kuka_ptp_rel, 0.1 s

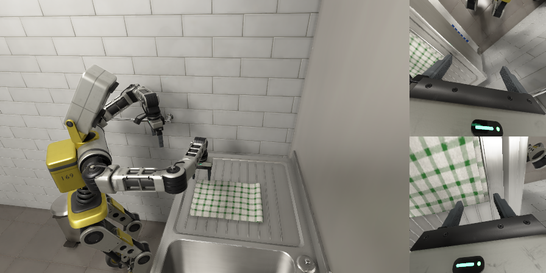R joints 95 37 -100 88 -85 83 -5, 497 -180 48, -1 1 -100, -81 58 1, 69. L joints 111 12 -79 99 -67 101 -90, 341 -14 237, 0 0 -100, 0 100 0, 110. Torso joints 417. Camera 126 -1003 881, 36 76 -54, 89 -45 -3

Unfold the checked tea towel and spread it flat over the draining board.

R: PTP_REL {A1 -0.68, A2 -0.33, A3 -0.17, A4 -0.58, A5 -0.40, A6 -0.61, A7 -0.21}
R: GRIP(50.2)
